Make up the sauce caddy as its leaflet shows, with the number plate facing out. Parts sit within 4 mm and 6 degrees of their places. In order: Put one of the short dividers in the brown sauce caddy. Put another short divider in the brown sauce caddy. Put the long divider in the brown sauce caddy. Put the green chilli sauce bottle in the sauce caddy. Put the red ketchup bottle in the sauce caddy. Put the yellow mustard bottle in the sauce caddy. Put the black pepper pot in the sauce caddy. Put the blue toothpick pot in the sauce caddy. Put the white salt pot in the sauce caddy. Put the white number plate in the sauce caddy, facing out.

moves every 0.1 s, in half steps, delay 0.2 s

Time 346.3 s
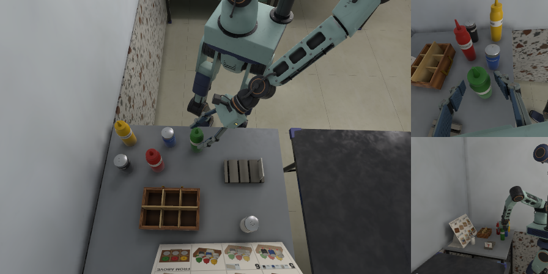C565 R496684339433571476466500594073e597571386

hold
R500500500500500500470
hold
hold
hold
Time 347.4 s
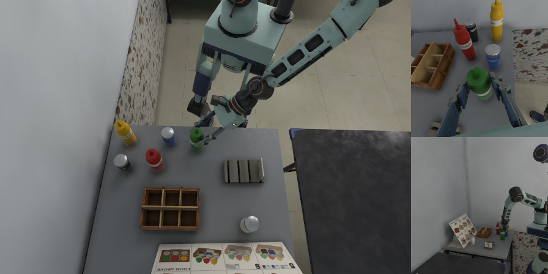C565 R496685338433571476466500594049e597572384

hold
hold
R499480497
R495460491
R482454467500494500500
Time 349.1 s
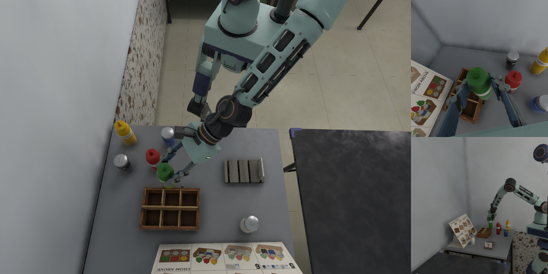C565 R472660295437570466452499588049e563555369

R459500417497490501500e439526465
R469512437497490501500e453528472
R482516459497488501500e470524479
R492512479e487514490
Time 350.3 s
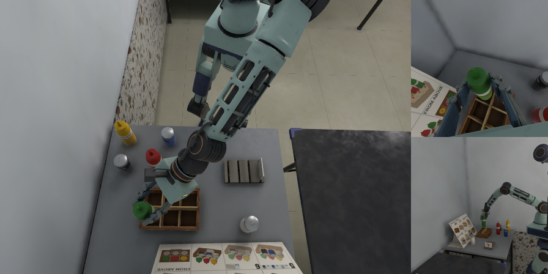C565 R459663270441570460444499583049e542564357

R501540498
R500544500
R500546500
R502544501
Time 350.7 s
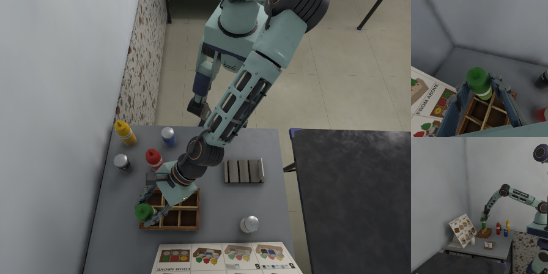C565 R459671270441570460444499583049e543570354

R502540501
R500532500
R500522500
hold
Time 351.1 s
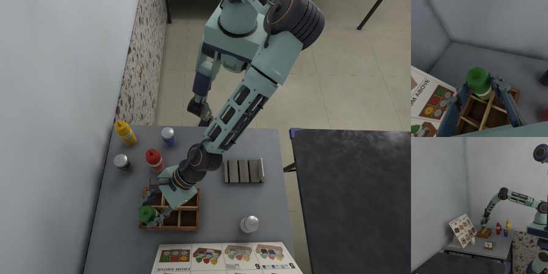C565 R459681270441570460444499583049e544577352

R502500501
R502500501501500498500
hold
hold
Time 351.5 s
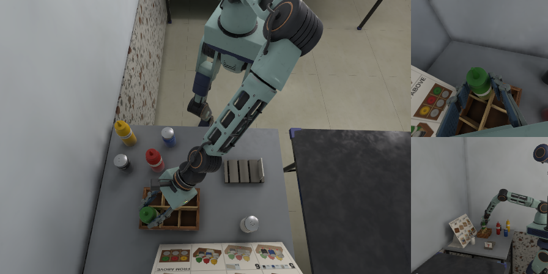C565 R459683270441570460444499583049e544578351

R500502500500500500510
hold
hold
hold
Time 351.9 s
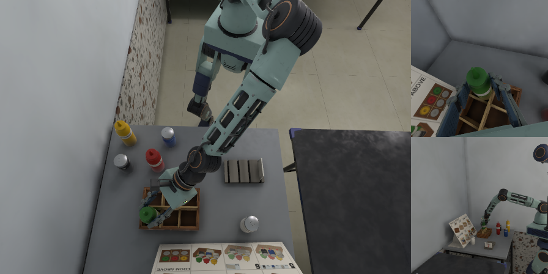C565 R459683270441570460444499583051e544578351

R501496503
R506480505
R513462510
R522450519
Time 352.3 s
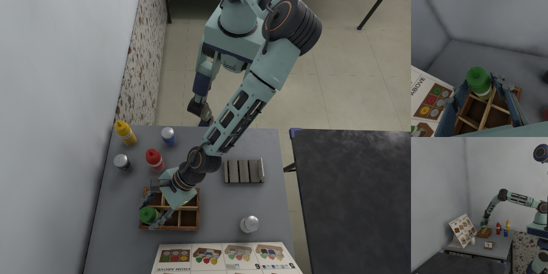C565 R459683271441571460444499583059e544578351

R526446530501500498503
R532446550503498497500
R535448573504498495508
R533450586503498497500
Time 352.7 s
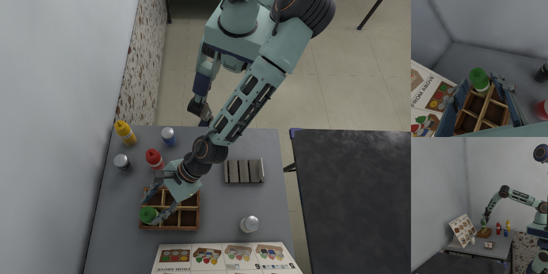C565 R464673274442571460443500582059e548568356

R523456592501498498506
R512464598500496500500
R501474602
R492496602499498502500
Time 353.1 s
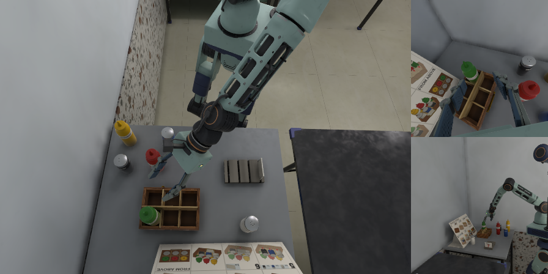C565 R470662292444572460442500581073e555553368

R485518599498496504500e538508509
R482546586e531536481
R483564565501498503500e520558461
R487566542e512560459
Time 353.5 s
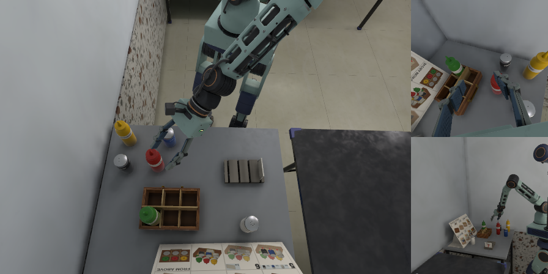C565 R469661316445571456439501579073e564551373

R493552525
R497528512
hold
hold
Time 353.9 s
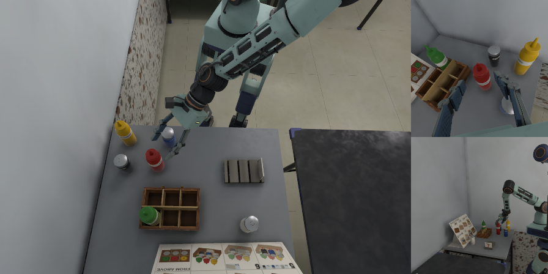C565 R467673324444570456438500578073e566560367

hold
R489514491
R475530482
R467538476
